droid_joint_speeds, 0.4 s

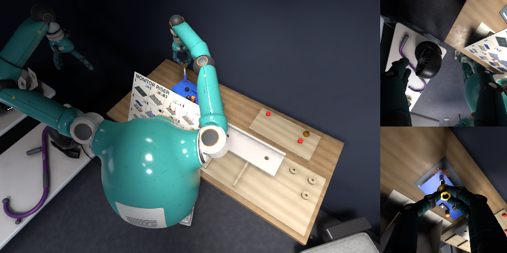R joints 115 18 -86 31 -77 97 -71, 605 -30 1040, -1 -9 -100, 32 -94 8, 9, tips 0 -13 145, 12 13 146, -12 14 147. L joints 148 104 -102 104 -61 115 -58, 332 410 1216, -1 -1 -100, 0 -100 1, 126, tips 0 75 145, 12 -74 147, -12 -74 147. Torso joints 466. Base. Camera -335 -225 1876, 53 10 -84, 14 -99 -3

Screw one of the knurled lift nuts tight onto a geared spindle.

[0.00, -0.31, -0.02, -0.73, 0.05, 0.14, 0.97, 1.00, 0.000, 0.000, 0.000, 0.000, 0.000, 0.000, 0.000, 0.000, 0.000, 0.00, 0.00, 0.00, 0.00, 0.00, 0.00, 0.00, 0.00, 0.000, 0.000, 0.000, 0.000, 0.000, 0.000, 0.000, 0.000, 0.000, 0.000, 0.000, 0.000, 0.000]
